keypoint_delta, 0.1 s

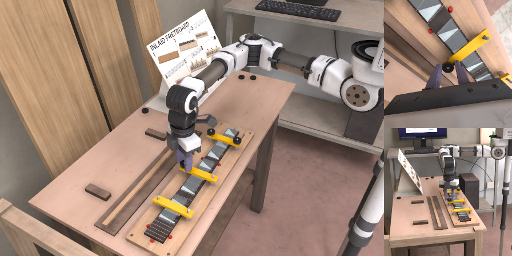R -35 693 714, 0 100 0, 54 0 -84, 32. Base. Camera 753, -1 62 79, 100 2 0

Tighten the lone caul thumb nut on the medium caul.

R500500500510500485490500514 B500500500
